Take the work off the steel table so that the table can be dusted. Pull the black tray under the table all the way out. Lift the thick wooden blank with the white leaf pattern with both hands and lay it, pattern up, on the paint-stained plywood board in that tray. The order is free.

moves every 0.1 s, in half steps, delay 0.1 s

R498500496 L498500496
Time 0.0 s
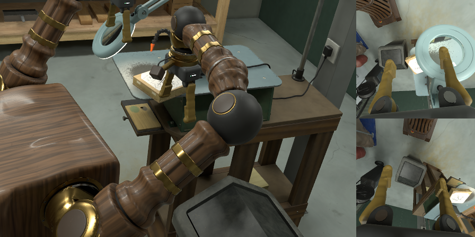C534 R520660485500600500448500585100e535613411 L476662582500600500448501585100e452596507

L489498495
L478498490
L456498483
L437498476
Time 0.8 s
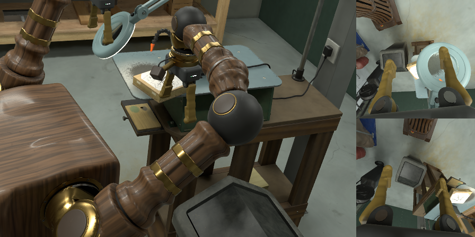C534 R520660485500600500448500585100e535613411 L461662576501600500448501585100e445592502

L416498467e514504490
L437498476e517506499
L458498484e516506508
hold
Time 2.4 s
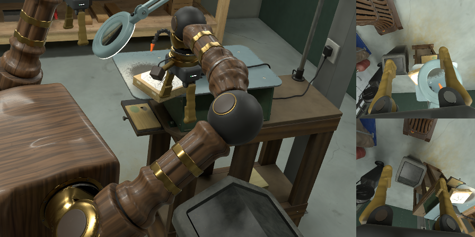C534 R520660485500600500448500585100e535613411 L446662571500600500448500585100e440590495

R497512498e506528516 L497510498e521522523
R497522498e506540516 L497520498e521534523
R497532498e506552516 L497532498e521546523
R497540498e506560516 L496540499e521554523
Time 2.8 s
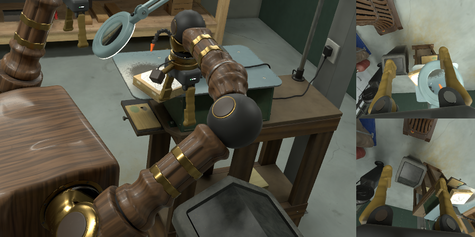C534 R520663485500600500448500585100e535615411 L446664571500600499448501585100e440591495

R497550498e508566517 L496550499e522560524
R497560498e509572515 L497560498e522564524
R497566498e511574517 L498566499e522564524
R497562498e509572515 L497560498e522564524
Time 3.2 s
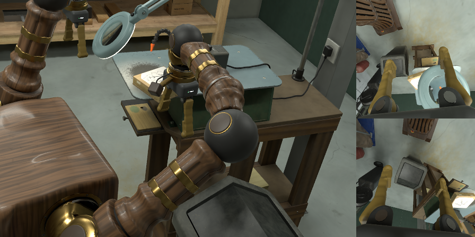C534 R520672485500600500448500585100e535623411 L445673571500600500448500585100e440599495

R497554498e509570515 L497554498e522564521
R496554499e509570515 L497552498e522564521
R497550498e506570516 L497550498e522562521
R498552499e506568516 L498552499e522562521
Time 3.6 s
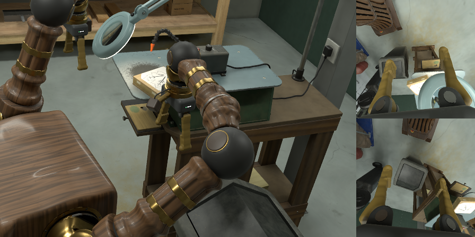C534 R520682485500600500448500585100e536633411 L445683571500600500448500585100e441609495

R498550499e507566514 L498550499e520562520
R497552498e507568514 L497552498e519562522
R497552498e507568514 L497550498e520562520
R497554498e507568514 L497554498e520562520
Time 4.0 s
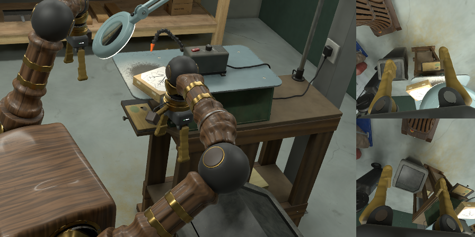C534 R520691485500600500448500585100e536642411 L445692571500600500448500585100e441618495

R497552498e507568514 L497552498e522562521
R497550498e507568514 L497550498e520562520
R497552498e507568514 L497552501e520562520
R497550498e507568514 L497550501e520562520
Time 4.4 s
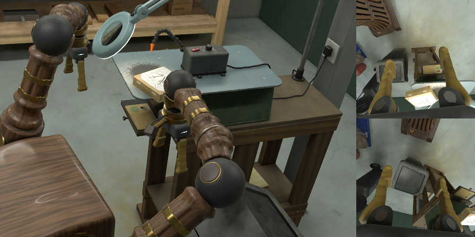C534 R520700485500600500448500585100e536651411 L445701571500600500448500585100e441627495

R498550499e507566514 L498550499e520562520
R498550499e507566514 L497550498e518560519
R497550498e507566514 L497550498e518560519
R497552498e507566514 L497550498e518560519
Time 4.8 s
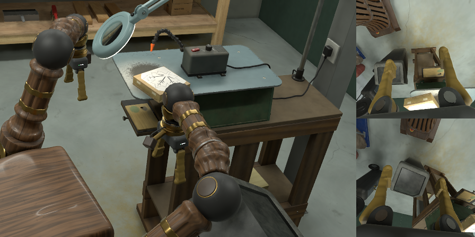C534 R520709485500600500448500585100e536660411 L445710571500600500448500585100e441635496

R496552499e507566514 L498552499e520560520
R498548499e506564513 L498548499e518560519
R497550498e506566513 L498550499e518560519
R497550498e506566513 L497550498e518562519
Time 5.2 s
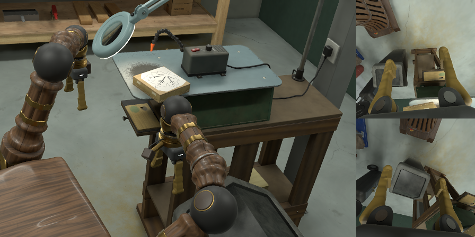C534 R520717485500600500448500585100e536668411 L446719571500600500448500585100e441644496

R497552498e506568513 L497550498e520562518
R498554499e507568514 L497552498e520562518
R498552499e506568513 L498550499e518562519
R497550498e506568513 L498550499e518562519
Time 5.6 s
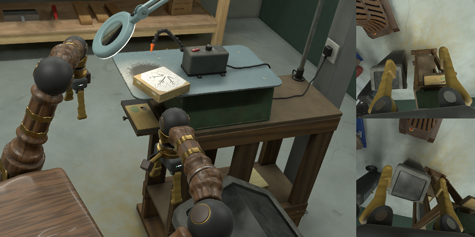C534 R520726485500600500448500585100e536677411 L445728571500600500448500585100e441653496

R497544498e504566512 L498546499e518562516
R497538498e503560514 L497538498e518558516
R498528499e504550512 L497528498e518546516
R498518499e506536513 L497518501e518532516
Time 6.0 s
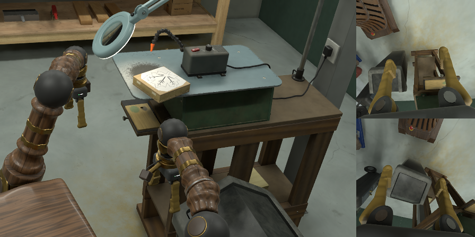C534 R520734485500600500448500585100e535686411 L445735571500600499448501585100e441662495

L497508501
hold
hold
L501506510503502495460e526510526
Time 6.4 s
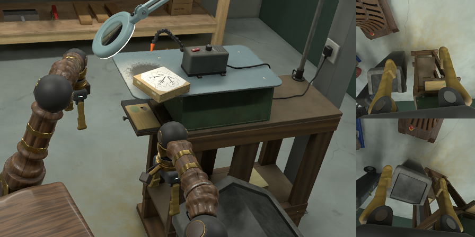C534 R520735485500600500448500585100e535689411 L445737571500600500448500585100e441665495

L505514525505502489460e533516538
L513526549509504482460e538520556
L522534569513506477460e524520573
L530542589515508469478e499518590
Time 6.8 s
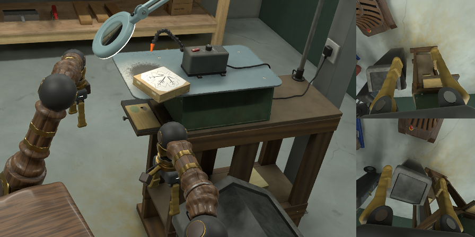C534 R520736485500600500448500585100e535689411 L447740576507600503449501586057e443666498

L540548600519508464500e477518602
L548548605521508461500e465522609
L556548608522510459500e461528611
L564544606522510459500e461536611
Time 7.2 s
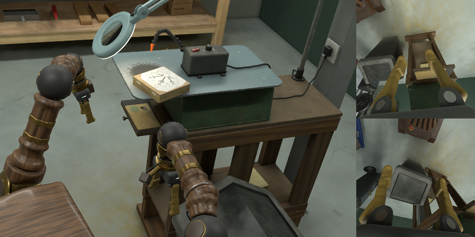C534 R520736485500600500448500585100e535689411 L454748593526596511454502589045e438668512

L569544602523510458500e460546612
L574542596523508458500
L576542588522508459500
L577546576520508463500
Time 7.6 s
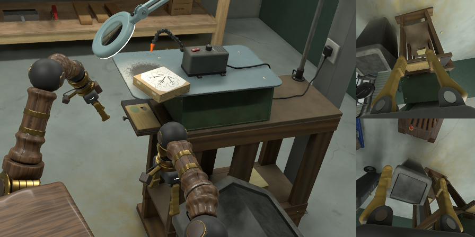C534 R520736485500600500448500585100e535689411 L466756610549585519460502592045e429673528

L576548564515506469500
L565548547513504477500
L551542531509502487485
L538536518
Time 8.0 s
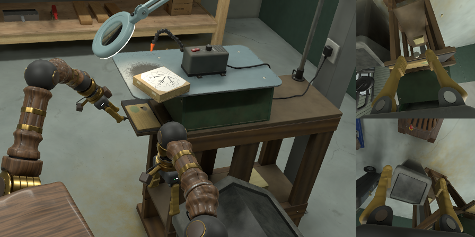C534 R520736485500600500448500585100e535689411 L478764620562575524463501593045e422682542

L529528510503500495500
L518518505e534530525
hold
hold
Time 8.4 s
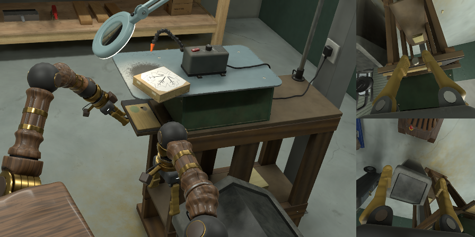C534 R520736485500600500448500585100e535689411 L483769623564572525463501593030e423687547

L499498497500500500470
hold
hold
hold
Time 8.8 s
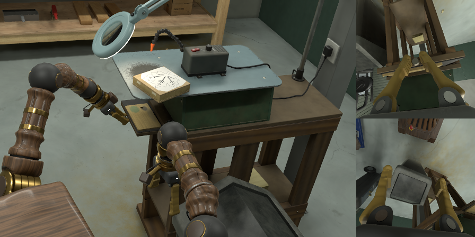C534 R520736485500600500448500585100e535689411 L484769623564572525464501593017e424687547

hold
hold
hold
hold
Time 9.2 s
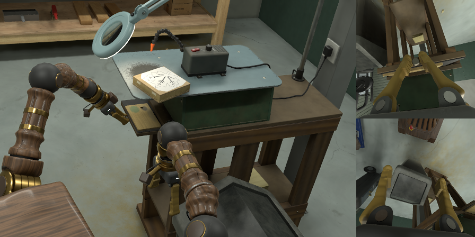C534 R520736485500600500448500585100e535689411 L484769623564572525464501593016e424687547

L484498495
L470498488
L447498479
L428498472
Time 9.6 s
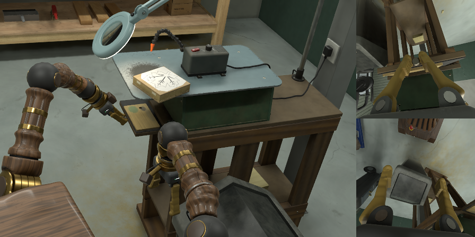C534 R520736485500600500448500585100e535689411 L481769622564572525464501593016e422687547

L415498466
L405498462e458488487
L402498460e473486483
L401498462e493484481
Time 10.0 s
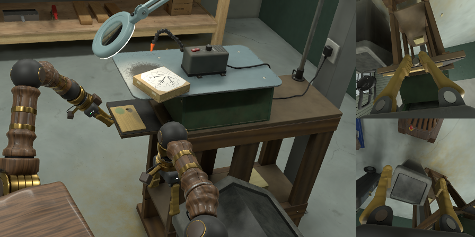C534 R520736485500600500448500585100e535689411 L468769616565572525464501593016e412684544

L405498462e512484482
L413498465e528484487
L428498472e538490494
L445498478e543494500
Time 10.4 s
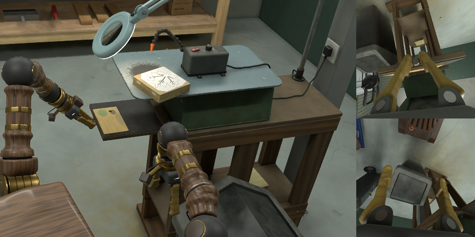C534 R520736485500600500448500585100e535689411 L453769610565572525464501593016e408680539

L467498488e540500505
L483498494e533504507
Le525506509
hold
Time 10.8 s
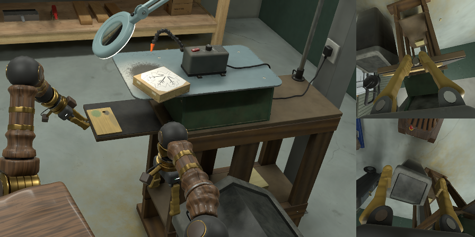C534 R521736485500600500448500585100e535689411 L449769609565572525464501593016e411678538

hold
R497496505504498498460 L491498496501500503526e527506510
R496494514509494494460 L491496496e534506510
R496490528518490490460 L484486495501500498500e539502506
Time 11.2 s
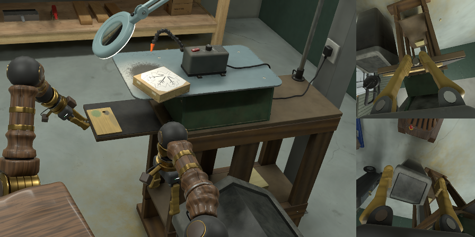C534 R520736486500600501448500585090e535689411 L448769609564572525464501593022e411678538

R497488541525486488462 L484474492502502494500e541500503
R497484553530482484500 L478450486503504488500e539494495
R497480560534480481500 L480424482506508480500e538490489
R496480564536478481500 L498398482507510471500e543490485
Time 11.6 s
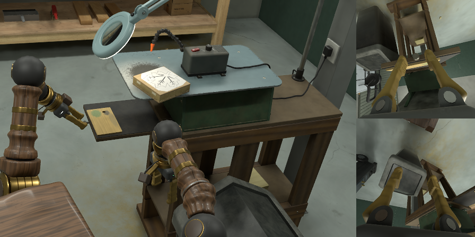C534 R520734493507599515440493580060e534688412 L445764607568569525465501594042e415677536

R498478565538478482500 L514382483509512465528e549492487
R497480567538478482500 L530374484509514461500e557496489
R498478568538478482500 L541372484510514459500e564502494
R497478567538478479500 L552374486510516459500e572506497
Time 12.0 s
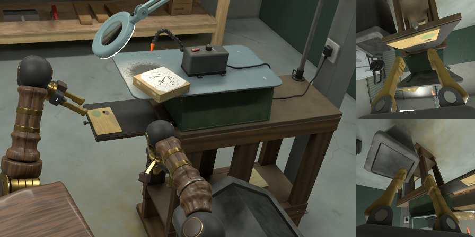C534 R520730504515592536430484569043e533688412 L448745605581553523471503596065e420674532

R497478567538480479500 L561376487509516461500e573510498
R496476569538478479500 L568380487509514461500e554506494
R496476569538478482500 L576388485509514461500e533500490
R496476569538478482500 L590402487508514458500e517498492
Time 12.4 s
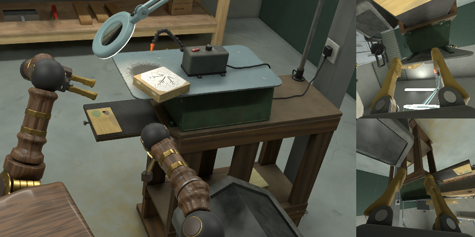C534 R520727516519580557420480556043e533688413 L458724603593533518480503598070e430673529

R495476571538478482500 L600416486510514459500e516502501
R495476571539478480500 L602444490508512462500e521510511
R493476572538478479500 L598466492507512467500e527518520
R495474571538478479500 L580486495505508474500
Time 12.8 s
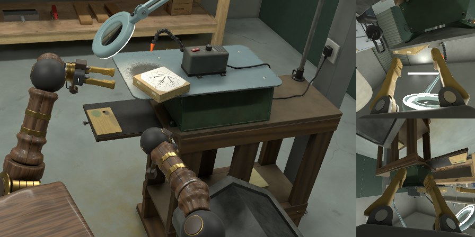C534 R520723529519563575411478540043e534690415 L475712601599510511488501599070e431672526

R493474572536478481500 L559498498505506482500
R495474571538478482500 L533502497
R493474569538478482500
R493474569538478482500
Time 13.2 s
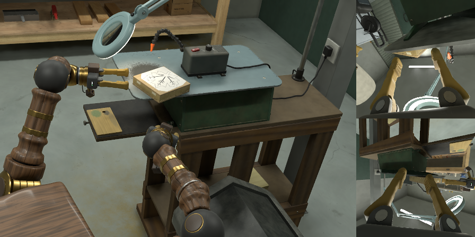C534 R519719541514544589405482524043e535693420 L485711601600500508492500600070e433674528

R490474570538478479500
R492476571538478479500
R493476569536478481500
R493476565535480482500
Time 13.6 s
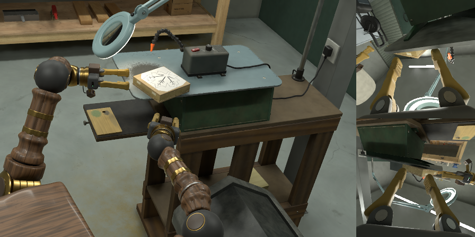C534 R518714553506523597401490508043e536700426 L485711600600500508492500600070e433674528

R493478558533482486500
R493482543527486489500
R496488531520490491500
R496492517512494493500
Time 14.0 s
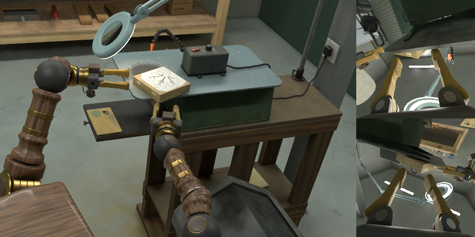C534 R518711563497506600400498497043e537711434 L485711600600500508492500600070e433674528

hold
hold
hold
hold
hold
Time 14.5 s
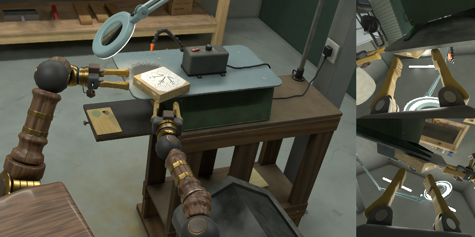C534 R518710565495502600400501495043e537714436 L485711600600500508492500600070e433674529

hold
R496500495
R494500494
hold
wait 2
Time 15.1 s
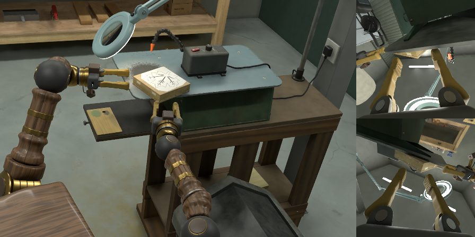C534 R518710564496502600400501495043e538714436 L485711600600500508492500600070e433674529

R496502509500500500490 L510498499500500500491
R496502524500498500500 L524496499500498500500
R494504542 L542498501
R494504549 L551498502
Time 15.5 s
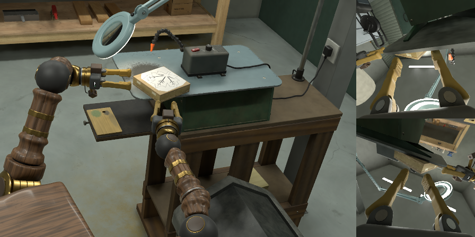C534 R518711567495502600400500495033e536714437 L487711601600500508492500600070e433674528

R492502545 L548498503
R491502535 L539498499
R490502522499500502500 L531498489e538514504
R488502511 L525498480
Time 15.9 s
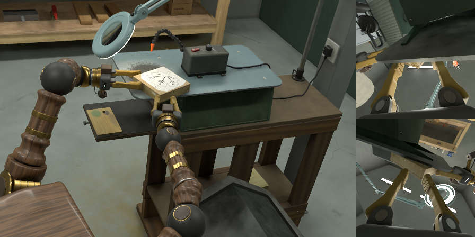C534 R517711575494502600400500494033e529713444 L495711601600500509491500600061e437674528

R486502507 L525498473
R487502506 L523498472
R488502504 L518498476
R490502501 L512498482500500500500
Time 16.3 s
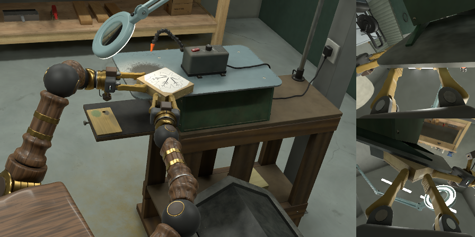C534 R516711577495503600400500495033e526712446 L499711598600500510490500600062e440674525

R486504500498498499488 L510498485500502500488
L509498487
hold
hold
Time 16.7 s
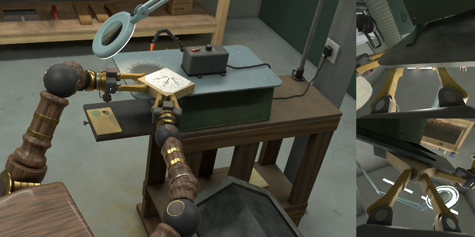C534 R518710577497503600400500497023e526712446 L499711597599500512488501599054e440673523

hold
R472506503 L512494486
R472500503 L512488486
R472492503 L512480486
R470488502 L512474486
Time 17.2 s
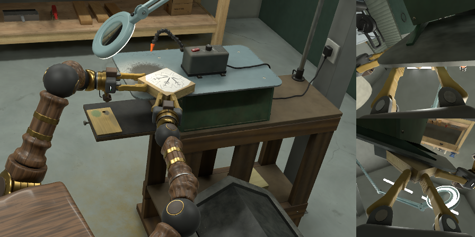C534 R518709577497503600400500497023e526711446 L499710597599500512488501599053e440673523

R471492500 L512478486
hold
hold
hold
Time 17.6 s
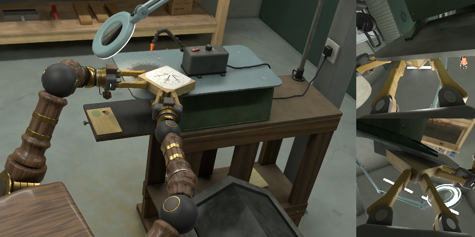C534 R518707577497503600400500497023e524708445 L499708597599500512488501599053e439672522

R458508499500490500500 L498496482503504499500
R444508494500488500500 L480496475503500499500e514504497
R419510488500484500500 L454496465503496499500e505494484
R401508480501482498500e503522509 L433496456503494502500e513492473
R383508474501480498500e506522509 L414494449503492502500e515490467
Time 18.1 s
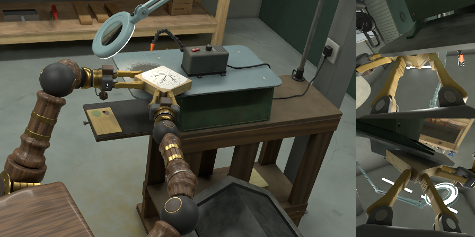C534 R514706576495502600400500495023e525709445 L495708596599499514486502599053e438671520

R371506471499478497500e501520510 L400494444503490502500e513490465
R365506469498476499500 L394496443503490499500e521494468
R362506467498474499500 L392496442503488499500e514494471
R361506464500474500500 L393496440503488499500e501492472
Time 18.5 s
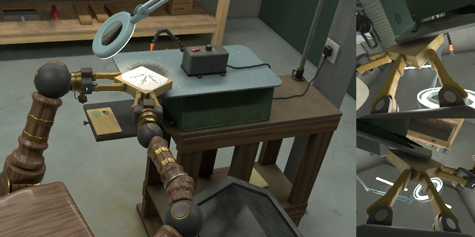C534 R498706571488502599401500488023e528711444 L478708589597500522478501597053e436667513

R361506464500474500500 L393494440503488502500e486488470
R359506463501474498500 L392494439502488501500e478488471
R359508463499474497500 L392498442502488501500e473490475
R361518464499474497500 L397508442503488499500e470492483
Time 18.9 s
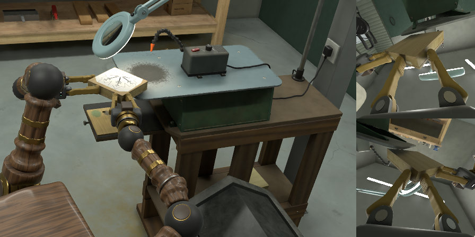C534 R480707565478502597402500478023e527713445 L458708580595500532468501595053e432665506

R369532467498474499500 L404524447503490499500e468496498
R394566476498478499500 L431558460502494501500e472504532
R427596488498482499500 L464590474500498500500e476514566
R463616502 L503610492e486526594
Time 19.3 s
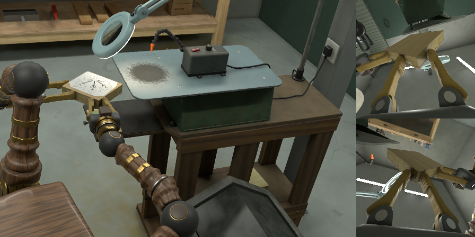C534 R463711559469502595405500469023e526717448 L439711573591500541459500591053e423663505

R492620516 L534614506e497534603
R522604529 L563598520e518538597
R545588541 L586582532e555544591
R555578550 L598572540e582550587
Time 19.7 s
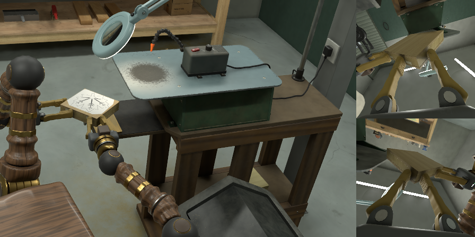C534 R464727560467502594406500467023e529734451 L440728574591500542458500591053e418668520

R554578552 L596574543500504500500e578556585
R530586549 L573584538e550562588
R504590538501492498500 L544588528e523566589
R480582527 L520580518e506564578
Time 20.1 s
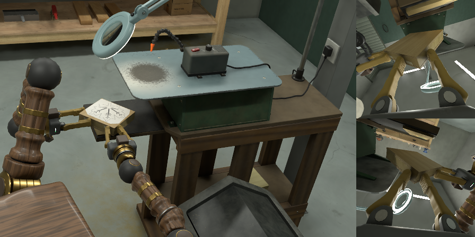C534 R478743569466503594406500466023e530743450 L454742583590500543457500590053e427676533

R469566518 L511564509e489552560
R466548511 L508546503e489538543
R464536508 L507534500
R465522506 L508520495
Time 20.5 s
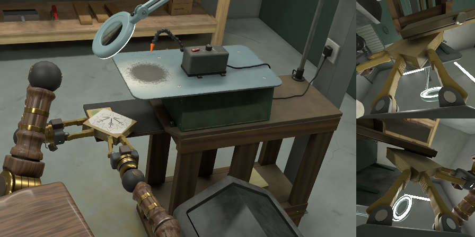C534 R479755573466502594406500466023e527754451 L455755586590500543457500590053e424684544

hold
hold
L513498492
R470500502
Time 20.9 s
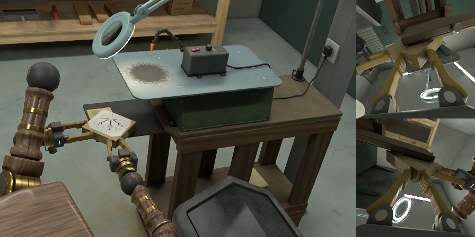C534 R479758573466502594406500466023e526757452 L455757587590500544456500590052e422686547

hold
L507500493
L499500494500508500500
R470500502498492499485 L489500498
L481500500
L475498502
L468498501497510501500
